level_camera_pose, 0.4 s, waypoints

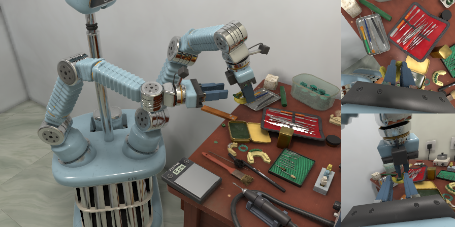R 159 531 858, 99 2 17, 17 0 -99, 30. L 247 552 858, 37 93 6, 16 0 -99, 16. Camera 1506, 0 58 81, 100 1 0
R540633465599502517517500401030 L562638465537593506516500401016

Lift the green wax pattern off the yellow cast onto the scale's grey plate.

R551636466599501513513500401030 L562638465537593506516500401000
